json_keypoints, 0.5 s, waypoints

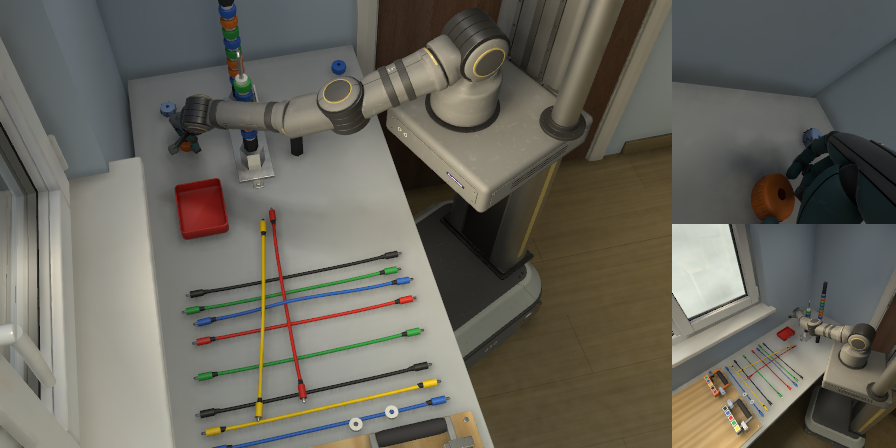R 480 -426 12, -7 0 -100, 0 -100 0, 25, tips 13 13 91, 13 65 92, 5 36 62. Base. Camera 915 683 1344, -35 -45 -82, -79 61 0
{"arm": {"points": [488.9, -425.4, 132.0, 480.3, -402.9, 12.3, 480.2, -448.1, 12.3], "thumb": [12.9, 13.0, 90.7], "index": [13.3, 65.1, 91.7], "middle": [5.4, 36.5, 62.0]}, "base": [0.0, 0.0, 0.000]}

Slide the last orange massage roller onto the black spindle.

{"arm": {"points": [489.5, -425.6, 128.6, 481.0, -406.9, 8.9, 481.0, -444.5, 8.9], "thumb": [13.6, 15.8, 90.8], "index": [13.8, 57.3, 91.7], "middle": [5.4, 36.5, 61.6]}, "base": [0.0, 0.1, 0.000]}
